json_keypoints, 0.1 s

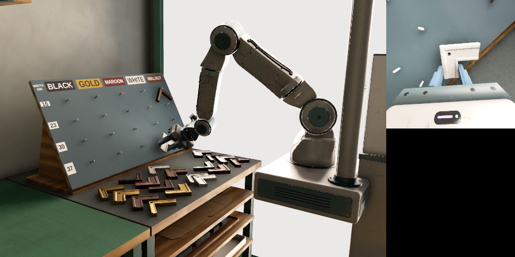R 657 42 70, 87 2 -49, -33 -73 -61, 36. Camera -277 1203 449, 55 -81 -20, -82 -57 1
{"arm": {"points": [552.3, 39.9, 129.6, 665.7, 62.7, 87.1, 647.4, 22.1, 53.3]}}

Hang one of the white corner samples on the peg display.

{"arm": {"points": [561.5, 40.4, 124.3, 673.3, 59.6, 78.9, 658.2, 26.2, 51.0]}}
